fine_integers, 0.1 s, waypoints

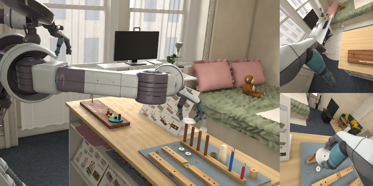R 817 -328 189, 1 0 -100, 80 -60 1, 57, tips 21 20 153, 33 95 155, 9 100 155. L 454 576 382, 0 0 -100, -82 -57 0, 119, tips 21 14 152, 30 -130 154, 6 -130 154. Base. Camera -233 -1396 755, 54 79 -29, 84 -54 7
81679,-32781,18860,28016,14052,79,5729,2116,1957,15332,3348,9461,15473,945,9990,15457,45353,57593,38222,27802,-14582,1,11900,2149,1369,15189,2992,-12971,15356,581,-13022,15446,0,0,0

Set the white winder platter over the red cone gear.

78483,-22508,18187,28029,14178,-16,4185,2202,2759,15240,3302,9201,15420,933,9550,15354,45400,57581,38221,27810,-14553,-26,11900,2149,1369,15189,2992,-12971,15356,581,-13022,15446,10,-6,-9
